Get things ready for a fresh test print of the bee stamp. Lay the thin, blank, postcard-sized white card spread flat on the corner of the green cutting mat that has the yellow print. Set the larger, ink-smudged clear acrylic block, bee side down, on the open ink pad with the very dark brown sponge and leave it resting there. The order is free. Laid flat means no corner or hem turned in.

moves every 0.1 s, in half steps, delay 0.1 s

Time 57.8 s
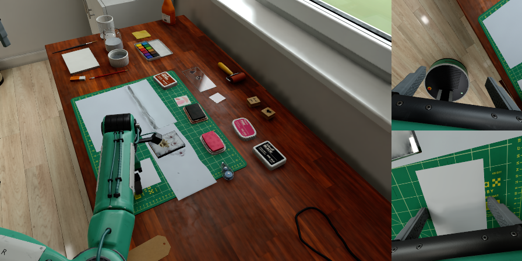C546 R455686379499600501546501411109e464630286 L353611445500600500595500470110e261567432

hold
hold
R500474500
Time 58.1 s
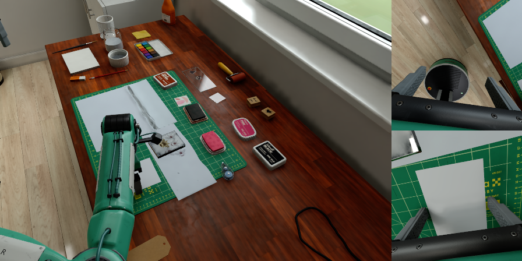C546 R455686379499600501546501411110e464631286 L352611445500600500595500470110e261567432

R503446503501500498500
R516432524504498491500
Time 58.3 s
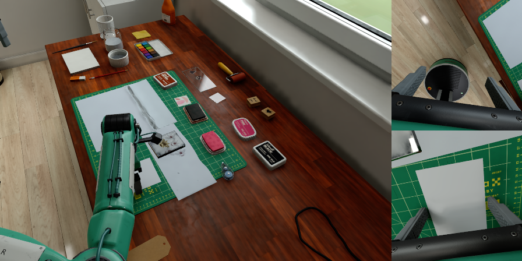C546 R455685379499600501546501411110e464630286 L353611445500600500595500470110e261568432

R532440551509496484500
R547464573511494481500
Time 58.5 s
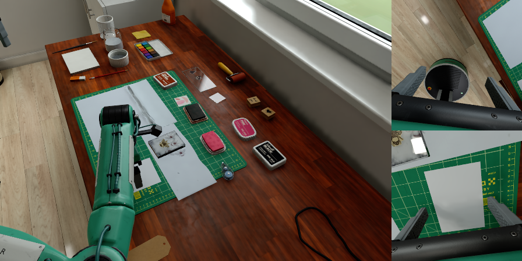C546 R457678381502600502546501411110e465630288 L353611445500600500595500470110e261568432

R555484583512492477500
R557494588514492473500
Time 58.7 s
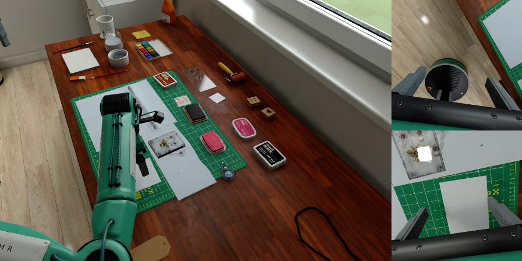C546 R462673389508599506548501412110e464636294 L352611445500600500595500470110e261567432

R556494588514494473500
R547494573512494477500
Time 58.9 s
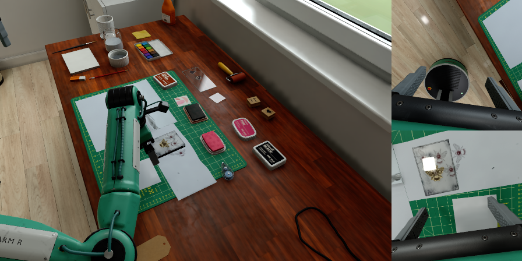C546 R467673396515598510550501414110e463640301 L353611445500600500595500470110e261567432

R535494555510496482500
R519496530505498489500
